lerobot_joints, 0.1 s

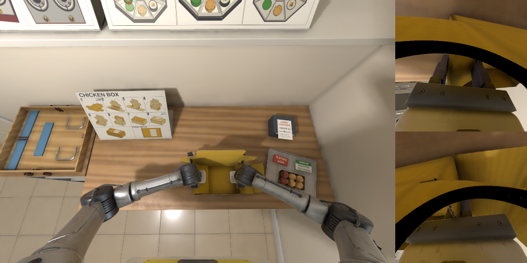R joints 13 41 -67 103 28 -71 60, 287 -203 26, 2 0 -100, 1 -100 0, 3. L joints 21 20 -76 102 28 -78 75, 282 -1 75, 1 -17 -99, 1 -99 17, 49. Torso joints 613. Base. Head 0 69. Camera 216 0 886, 36 0 -93, 0 -100 0
{"right_j1.pos": 13.0, "right_j2.pos": 40.5, "right_j3.pos": -66.6, "right_j4.pos": 102.6, "right_j5.pos": 27.8, "right_j6.pos": -70.7, "right_j7.pos": 60.0, "right_grip.pos": 3, "left_j1.pos": 21.2, "left_j2.pos": 20.3, "left_j3.pos": -75.7, "left_j4.pos": 101.9, "left_j5.pos": 27.5, "left_j6.pos": -78.1, "left_j7.pos": 74.6, "left_grip.pos": 52, "t1.pos": 613.0, "forward.pos": 0.0, "left.pos": 0.0, "turn_left.pos": 0.0, "pan.pos": 0.1, "tilt.pos": 68.8}

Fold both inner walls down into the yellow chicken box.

{"right_j1.pos": 13.2, "right_j2.pos": 40.1, "right_j3.pos": -66.6, "right_j4.pos": 101.5, "right_j5.pos": 29.1, "right_j6.pos": -70.7, "right_j7.pos": 59.3, "right_grip.pos": 4, "left_j1.pos": 22.9, "left_j2.pos": 17.5, "left_j3.pos": -78.6, "left_j4.pos": 97.8, "left_j5.pos": 26.4, "left_j6.pos": -83.5, "left_j7.pos": 76.1, "left_grip.pos": 46, "t1.pos": 611.9, "forward.pos": 0.0, "left.pos": 0.0, "turn_left.pos": 0.0, "pan.pos": 0.1, "tilt.pos": 68.8}
